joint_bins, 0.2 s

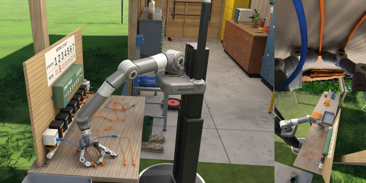R joints -32 85 -17 57 -92 -69 -13, 609 413 9, -24 55 -80, -96 -26 10, 7, tips 0 -17 158, 30 125 157, 0 13 161, -30 125 157. Torso joints 943. Base. Camera 589 1739 1005, -15 -91 -38, -99 15 3

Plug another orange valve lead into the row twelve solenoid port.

128 128 128 128 128 128 128 0 128 133 124 128 123 132 128 120 122 128 124 131 128 128 128 128
